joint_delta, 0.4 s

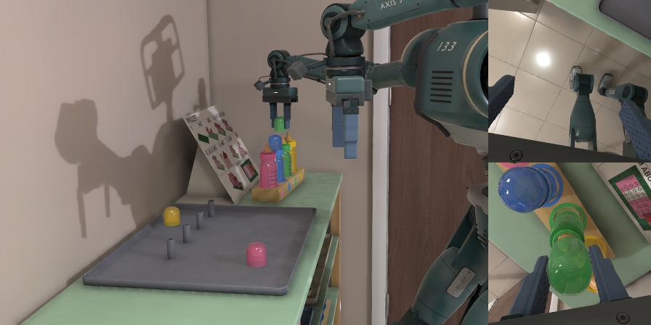R joints 60 69 -33 47 -118 103 101, 409 -678 211, 0 0 -100, 75 -66 0, 40. L joints -30 124 37 121 117 -77 48, 367 273 292, 0 0 -100, 0 -100 0, 110. Torso joints 390. Base. Camera 550 1333 468, -1 -98 -19, -100 2 -3

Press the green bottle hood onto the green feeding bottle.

R431510507514537454509496 L500500500500500500500500 B500500500
